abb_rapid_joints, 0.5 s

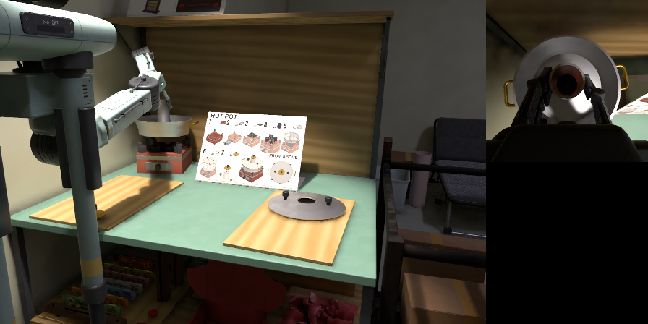R joints 13 105 -79 45 71 -81 38, 1014 109 1046, 57 -5 -82, -9 -100 0, 50. Torso joints 618. Base. Camera -589 -667 1242, 94 24 -25, 25 -97 1
MoveAbsJ [12.7,104.6,-78.7,45.0,71.5,-80.6,37.7], vmax, fine, tool0;
g_MoveTo 50.3;
Set_torso [618.5];
Set_base [0.0,0.0,0.0];

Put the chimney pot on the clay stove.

MoveAbsJ [13.4,103.6,-79.4,46.7,71.0,-79.8,39.0], vmax, fine, tool0;
g_MoveTo 39.2;
